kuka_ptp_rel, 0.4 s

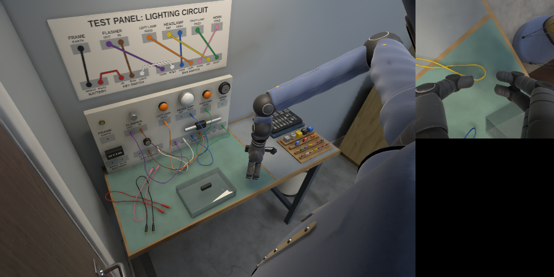R joints 92 62 -124 123 -62 -16 15, 537 -385 44, 0 0 -100, -66 75 0, 40, tips 0 -32 159, 15 30 160, -15 30 160. Torso joints 870. Base. Camera 110 247 912, 57 -47 -68, -62 -79 3

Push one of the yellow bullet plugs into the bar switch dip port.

PTP_REL {A1 0.84, A2 2.70, A3 2.34, A4 -5.36, A5 -1.52, A6 4.18, A7 8.92}
GRIP(26.5)
SET_thumb({thumb_x 0.0, thumb_y 4.4, thumb_z -1.0})
SET_index({index_x 0.0, index_y -3.9, index_z -0.8})
SET_middle({middle_x 0.0, middle_y -4.3, middle_z -0.5})
